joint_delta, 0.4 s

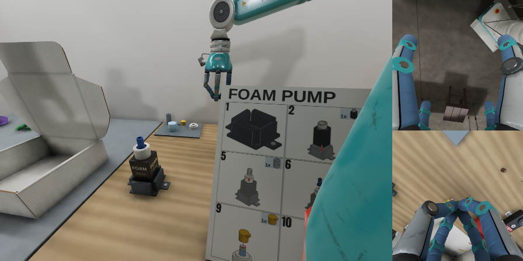R joints 89 93 -93 107 -77 75 -6, 412 -444 207, 1 1 -100, -81 -58 -1, 5, tips 0 -9 123, 10 0 123, 0 10 123, -8 0 123. L joints 76 78 -37 115 -67 115 -29, 359 324 378, 0 0 -100, 0 -100 0, 126, tips 0 73 123, 73 0 123, 0 -73 123, -73 0 123. Torso joints 469. Base. Head -46 26. Camera 141 -66 294, 63 -65 -43, -72 -70 0

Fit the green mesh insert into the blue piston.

R500501500500500501500495t500506498i490500495m500492495r509500495 L500501501501500500500500 B502508372
